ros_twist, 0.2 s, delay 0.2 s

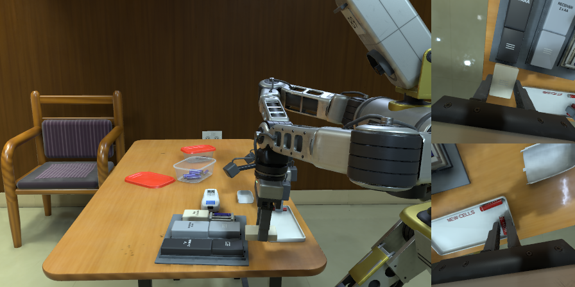R 302 -153 20, 0 0 -100, -18 -98 0, 14. L 405 75 64, 10 -2 -99, -16 -99 0, 45. Base. Camera 593 825 438, -11 -97 -23, -99 12 0

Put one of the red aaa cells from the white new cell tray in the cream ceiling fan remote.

right_twist: {linear: {x: 0.000, y: -0.001, z: 0.000}, angular: {x: 0.04, y: 0.00, z: 0.00}}
right_gripper: {position: 0.009}
left_twist: {linear: {x: 0.000, y: 0.000, z: 0.000}, angular: {x: 0.00, y: 0.00, z: 0.00}}
left_gripper: {position: 0.035}
cmd_vel: {linear: {x: 0.000, y: 0.000}, angular: {z: 0.00}}
